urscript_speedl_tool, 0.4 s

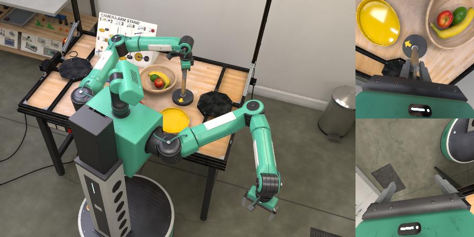R 381 1398 730, 0 100 0, -84 0 55, 110. L 87 1392 1548, 0 100 0, -7 0 100, 24. Base. Camera 1584, 3 75 66, 100 -4 0

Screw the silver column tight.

speedl(in_tool([0.000, 0.000, 0.000, 0.00, 0.00, 0.00]), a=5) # right
rq_move(0) # right
speedl(in_tool([0.000, 0.000, 0.000, 0.00, 0.00, 0.02]), a=5) # left
rq_move(164) # left
set_base([0.000, 0.000, 0.000])
